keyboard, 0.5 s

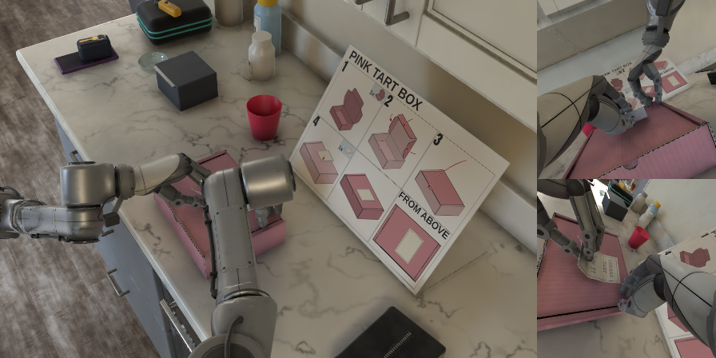R -5 895 791, 0 100 0, 6 0 100, 11, tips 16 37 134, 25 65 135, 7 64 135, -11 65 131. L -114 878 818, 65 75 7, -68 63 -38, 0, tips 17 -43 134, 25 -55 134, 6 -56 135, -12 -51 131. Base. Camera 976, 0 71 70, 100 0 0

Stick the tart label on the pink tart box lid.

R> x1 thumb 0 2 -1 middle -1 0 0 L> d4 r11 w1 l1
